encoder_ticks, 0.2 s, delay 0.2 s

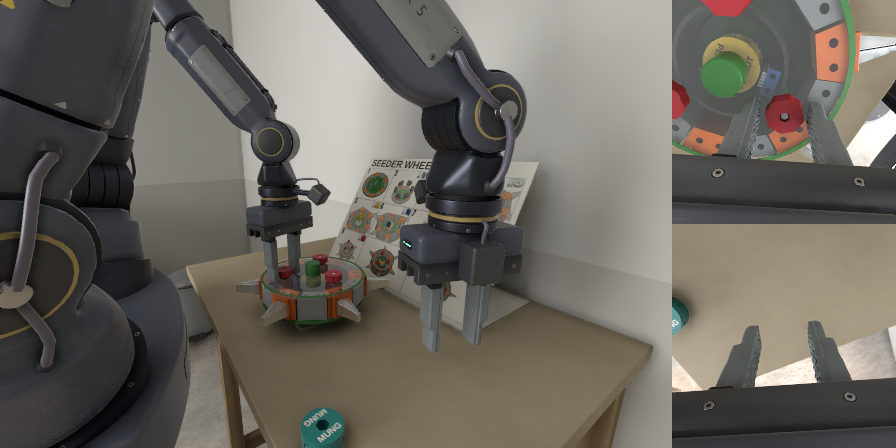R joints -29 31 -48 108 5 46 90, 428 -284 101, 0 0 -100, 96 -28 0, 38. L joints -55 38 -26 116 -1 39 144, 348 22 85, 0 0 -100, -93 -36 0, 38. Torso joints 491. Base. Camera 175 -487 300, 47 85 -24, 87 -49 -2
1713,2403,1497,3272,2102,2567,3067,38,1426,2483,1750,3371,2032,2495,3690,38,491,0,0,2048

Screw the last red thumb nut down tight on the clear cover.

1713,2404,1497,3271,2103,2567,3067,38,1385,2498,1701,3370,2081,2496,3831,0,491,0,0,2048
